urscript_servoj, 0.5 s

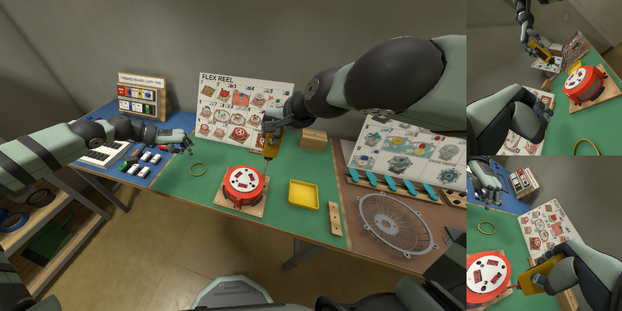R joints 152 38 72 117 69 -15 -16, 449 -116 249, 5 7 -100, 98 18 7, 25, tips 13 23 103, 17 53 104, -3 69 106, -14 65 102. L joints 123 52 56 97 12 -44 -91, 512 120 146, 7 -42 -91, -14 89 -42, 0, tips 17 -37 67, 15 -40 104, 5 -37 62, -9 -34 55. Torso joints 638. Base. Camera 135 -4 520, 69 -4 -72, -6 -100 0
servoj([2.6523, 0.6550, 1.2530, 2.0368, 1.1971, -0.2639, -0.2782]) # right
rq_move(176) # right
set_thumb([0.013, 0.023, 0.103]) # right
set_index([0.017, 0.053, 0.104]) # right
set_middle([-0.003, 0.069, 0.106]) # right
set_ring([-0.014, 0.065, 0.102]) # right
servoj([2.1519, 0.9129, 0.9790, 1.6952, 0.2140, -0.7635, -1.5827]) # left
rq_move(255) # left
set_thumb([0.017, -0.037, 0.067]) # left
set_index([0.015, -0.040, 0.104]) # left
set_middle([0.005, -0.037, 0.062]) # left
set_ring([-0.009, -0.034, 0.055]) # left
set_torso([0.638])
set_base([0.000, 0.000, 0.0000])

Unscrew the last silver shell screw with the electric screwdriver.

servoj([2.6585, 0.6937, 1.1480, 1.8182, 1.2128, -0.2997, -0.5132]) # right
rq_move(224) # right
set_thumb([0.018, 0.062, 0.082]) # right
set_index([0.017, 0.033, 0.094]) # right
set_middle([0.004, 0.047, 0.100]) # right
set_ring([-0.013, 0.058, 0.101]) # right
servoj([2.1498, 0.9129, 0.9783, 1.6956, 0.2128, -0.7621, -1.5842]) # left
set_index([0.014, -0.041, 0.105]) # left
set_middle([0.005, -0.036, 0.063]) # left
set_torso([0.639])
set_base([0.000, 0.000, 0.0002])
